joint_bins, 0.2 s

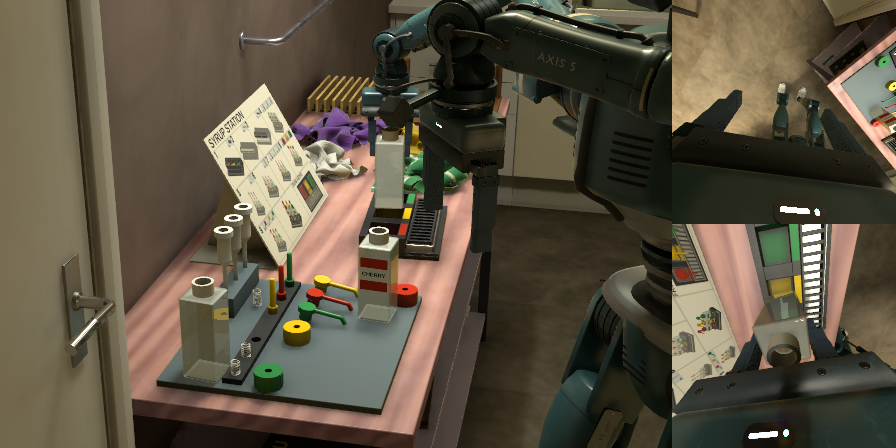R joints 40 115 -84 77 -56 58 66, 142 -716 186, 0 1 -100, -92 39 0, 56. L joints 126 44 -104 98 117 -98 53, 436 202 438, 0 0 -100, 0 -100 0, 110. Torso joints 462. Base. Camera 909 1178 884, -30 -87 -39, -95 33 0

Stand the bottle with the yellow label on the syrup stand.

128 122 123 114 133 128 130 108 128 128 128 128 128 128 128 255 128 128 128 128
